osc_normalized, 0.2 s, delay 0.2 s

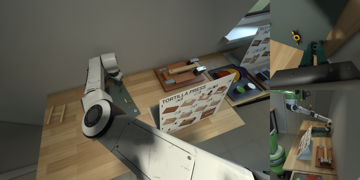R 879 199 40, 0 0 -100, 68 73 0, 15. Base. Head -17 63. Camera 503 177 618, 43 -13 -89, -29 -96 0

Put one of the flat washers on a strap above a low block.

[-0.212, -0.199, 0.037, -0.002, 0.006, -0.447, 0.90, 0.000, 0.000, 0.000, 0.000, 0.000]
